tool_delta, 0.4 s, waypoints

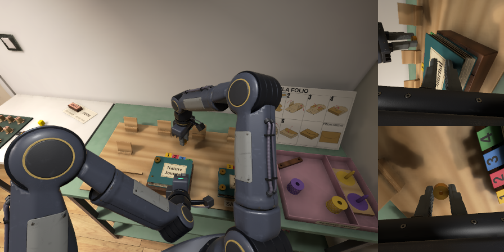R -22 632 531, 0 100 0, -54 0 -84, 24. L -22 607 326, 4 56 83, -3 83 -56, 12. Base. Camera 714, 0 71 70, 100 0 0

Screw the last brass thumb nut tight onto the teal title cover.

R500581472499500466496 L500504502499500500501 B500500500
